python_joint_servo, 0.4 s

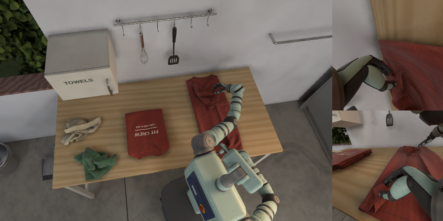R joints 68 3 -79 84 108 -44 25, 209 245 838, -75 18 -64, 23 97 0, 21, tips 13 22 105, 18 56 105, 4 56 105. L joints 67 23 83 46 -77 -84 31, 438 658 850, -75 18 -64, -34 -93 14, 22, tips 13 -22 104, 18 -56 105, 4 -57 105. Torso joints 221. Base. Camera -269 -76 2335, 18 43 -89, 92 -38 0
right.servo_j([1.179, 0.050, -1.378, 1.469, 1.892, -0.771, 0.442])
right.gripper.move(0.021)
right.move_thumb(0.013, 0.022, 0.105)
right.move_index(0.018, 0.056, 0.105)
right.move_middle(0.004, 0.056, 0.105)
left.servo_j([1.174, 0.400, 1.452, 0.799, -1.349, -1.466, 0.544])
left.gripper.move(0.022)
left.move_thumb(0.013, -0.022, 0.104)
left.move_index(0.018, -0.056, 0.105)
left.move_middle(0.004, -0.057, 0.105)
torso.move(0.221)
base.move(0.000, 0.000, 0.000)

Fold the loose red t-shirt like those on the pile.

right.servo_j([1.224, 0.071, -1.392, 1.514, 1.838, -0.755, 0.505])
right.gripper.move(0.031)
right.move_thumb(0.012, 0.017, 0.105)
right.move_index(0.018, 0.062, 0.105)
right.move_middle(0.003, 0.062, 0.105)
left.servo_j([1.189, 0.390, 1.455, 0.850, -1.327, -1.448, 0.523])
left.gripper.move(0.035)
left.move_thumb(0.013, -0.014, 0.104)
left.move_index(0.018, -0.065, 0.105)
left.move_middle(0.004, -0.065, 0.105)
